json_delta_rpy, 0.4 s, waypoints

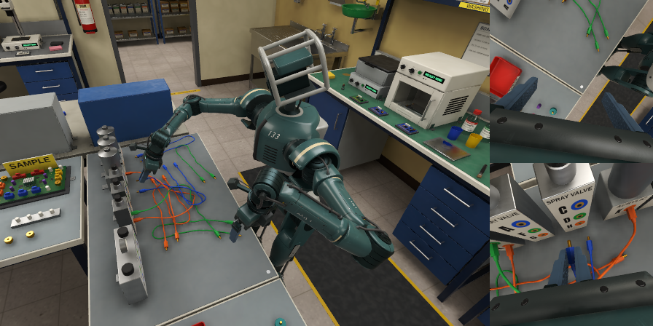R 582 -215 118, 49 -5 -87, -8 -100 1, 12. L 332 316 292, 9 -24 -97, -93 -36 1, 110. Base. Camera 573 781 940, -34 -71 -62, -91 41 3

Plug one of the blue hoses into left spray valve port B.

{"right": {"position": {"x": -91.9, "y": 55.4, "z": 21.7}, "rotation": {"roll": 0.5, "pitch": 0.2, "yaw": 1.4}, "grip": 0.00}, "left": {"position": {"x": 0.1, "y": -0.2, "z": -0.2}}, "base": {"forward": 0.1, "left": 0.0, "turn_left": 0.0}}
